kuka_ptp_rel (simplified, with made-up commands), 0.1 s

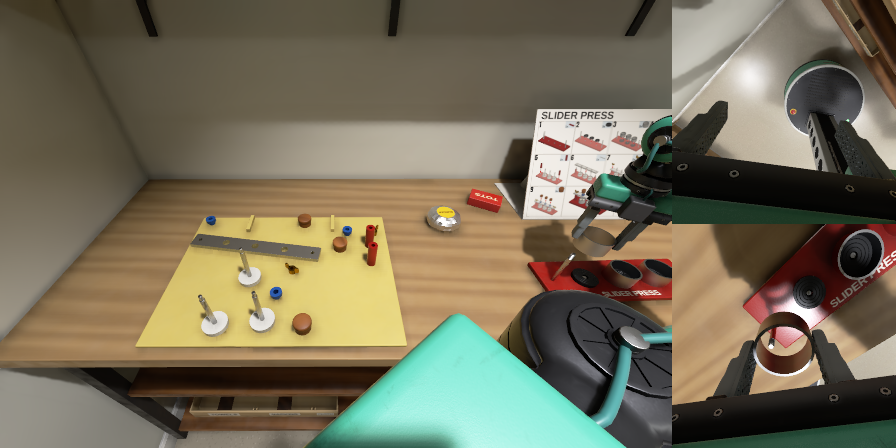R joints 90 137 -81 112 -86 98 -137, 119 -708 145, 1 0 -100, -92 -39 -1, 56. L joints 6 121 23 126 132 -92 42, 349 351 329, 0 1 -100, 0 -100 -1, 110. Torso joints 615. Base. Head -37 42. Camera 117 -52 533, 60 -45 -66, -61 -80 0

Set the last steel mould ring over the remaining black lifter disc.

R: PTP_REL {A1 1.10, A2 0.42, A3 -3.08, A4 -1.00, A5 -1.70, A6 -1.82, A7 -1.43}
R: GRIP(45.1)
L: PTP_REL {A1 -0.06, A2 -0.20, A3 -0.20, A4 0.35, A5 -0.30, A6 0.27, A7 0.16}
SET_torso({t1 3.1})
